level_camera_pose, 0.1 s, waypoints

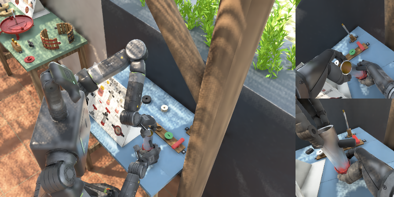R 27 1323 852, -24 58 78, 96 1 28, 52, tips 16 14 124, 24 81 125, 7 81 125, -10 43 56, -22 41 51. L 27 1190 858, -1 100 1, -74 0 -68, 41, tips 15 -17 124, 25 -74 126, 6 -71 125, -9 -41 58, -21 -40 52. Base. Camera 1352, 2 74 68, 100 -2 0
R507831463476558578596501528052t500500500i500500500m500500500r500500500l500500500 L507798465499600501426500432041t500500500i500500500m500500500r500500500l500500500 B500500500

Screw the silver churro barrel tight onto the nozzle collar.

R507831463477559578596500528037t501536490i499483497m499482496 L507798465500600500402500481026t502478496i498513498m500508498r499499499
